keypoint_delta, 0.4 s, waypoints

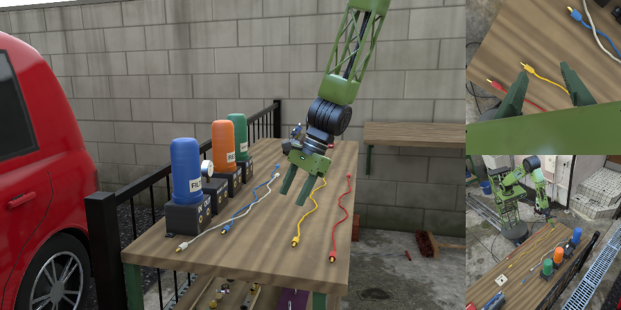R 145 376 996, -43 90 -9, -49 -15 86, 60. Base. Camera 492, -1 24 97, 100 3 0

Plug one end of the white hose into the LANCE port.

R458468522412438474456462493 B500500500
